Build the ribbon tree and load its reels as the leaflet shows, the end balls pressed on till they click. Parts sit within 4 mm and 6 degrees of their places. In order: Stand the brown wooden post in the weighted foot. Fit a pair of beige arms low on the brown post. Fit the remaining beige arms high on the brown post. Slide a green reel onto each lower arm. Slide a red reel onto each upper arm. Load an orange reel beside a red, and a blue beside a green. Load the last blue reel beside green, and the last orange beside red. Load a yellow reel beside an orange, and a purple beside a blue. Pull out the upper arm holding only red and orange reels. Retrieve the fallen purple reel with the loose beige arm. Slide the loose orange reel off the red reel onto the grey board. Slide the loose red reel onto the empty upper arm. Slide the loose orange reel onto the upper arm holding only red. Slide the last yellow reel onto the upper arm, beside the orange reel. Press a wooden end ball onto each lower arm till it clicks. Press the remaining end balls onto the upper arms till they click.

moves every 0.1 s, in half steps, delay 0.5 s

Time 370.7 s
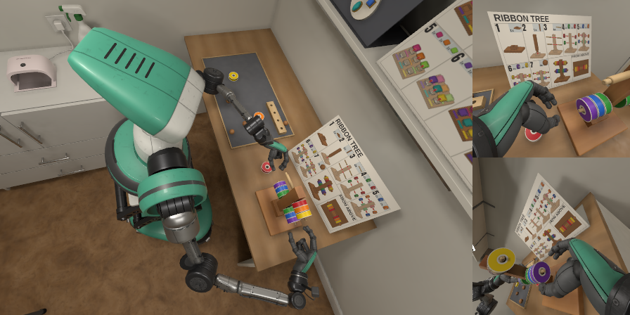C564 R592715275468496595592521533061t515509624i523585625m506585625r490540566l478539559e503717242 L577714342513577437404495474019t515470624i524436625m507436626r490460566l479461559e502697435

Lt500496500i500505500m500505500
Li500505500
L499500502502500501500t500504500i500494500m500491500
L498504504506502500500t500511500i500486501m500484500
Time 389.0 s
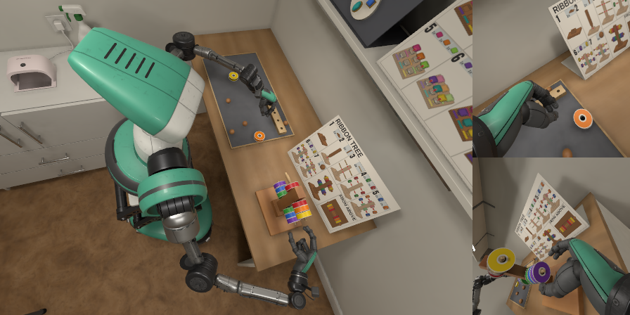C564 R592715275468496595592521533061t515509624i523585625m506585625r490540566l478539559e503717242 L567712410505597475401500483001t515461625i524445626m506446625r490460566l478461560e470679465

L498526473512492503500t500501500i500498500m500499500
L498530469514492504500t500505500i500495500m500495500
L499530467516492502500t500501500i500499500m500499500
L496530468516492502500t500507500i500494500m500494500
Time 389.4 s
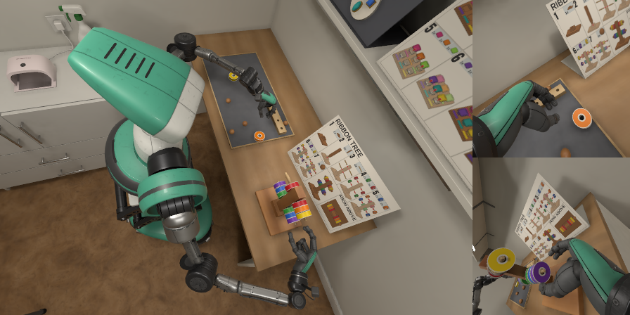C564 R592715275468496595592521532061t515509624i523585625m506585625r490540566l478539559e503717242 L567714408504597478402500481015t515468625i524438625m506438625r490460566l478461560e471679464

L497528471514492504500t500501500i500499500m500499500
L497522475512492503500t500506500i500495500m500495500
L498518480510494502500t500501500i500499500m500499500
L499514487506496500500t500506500i500494500m500494500
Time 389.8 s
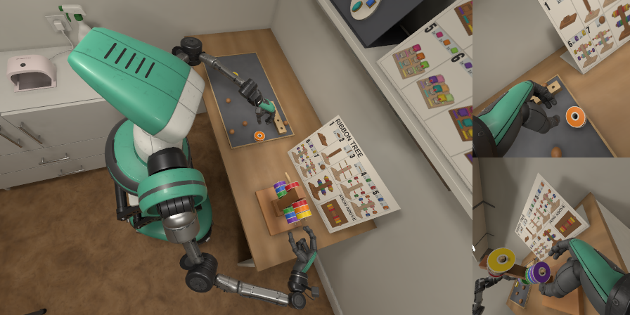C564 R592715275468496595592521532061t515509624i523585625m506585625r490540566l478539559e503717242 L566721402503599487403500476023t515472625i524434625m506434625r490460566l478461560e477682461

L499510491504498502500t500510500i500490500m500490500
L500504496t500514500i500487500m500487500
Lt500510500
hold
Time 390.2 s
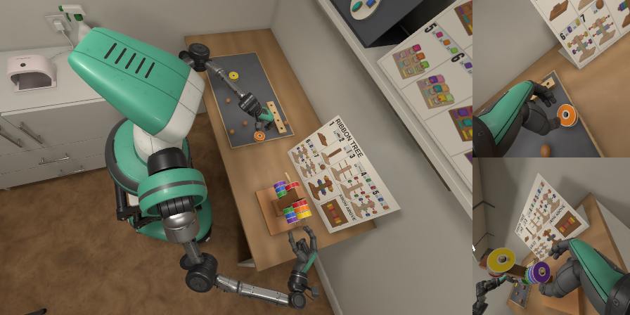C564 R592715275468496595592521533061t515509624i523585625m506585625r490540566l478539559e503717242 L566726396501600497405500470032t515477625i524429625m506430625r490460566l478461560e485685456

hold
hold
hold
L498512499
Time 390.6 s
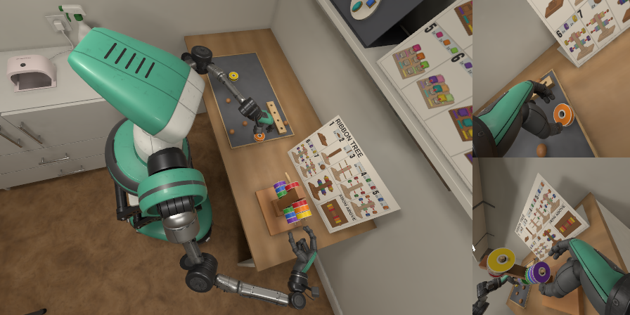C564 R592715275468496595592521533061t515509624i523585625m506585625r490540566l478539559e503717242 L566728395500600500405500468056t515488625i524418626m507418625r490460566l478461560e488686454

L496526498
L498536499e498508499
L498540499t500497500i500502500m500503500
L500534500t500494500i500505500m500505500
L498526499m500505500
